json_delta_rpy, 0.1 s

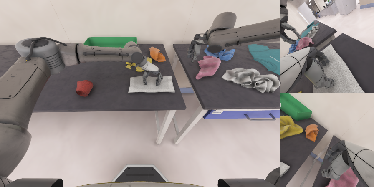R 729 -317 132, 0 0 -100, 100 1 0, 34, tips 14 26 134, 24 76 136, 7 76 135, -11 76 132. L 618 -72 23, -1 -1 -100, -2 100 -1, 55, tips 13 -15 134, 25 -86 135, 7 -86 135, -12 -87 131. Base. Head 0 49. Camera 134 -1 480, 66 0 -75, 0 -100 0

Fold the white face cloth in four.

{"left": {"position": {"x": -0.1, "y": 0.0, "z": -1.5}}}
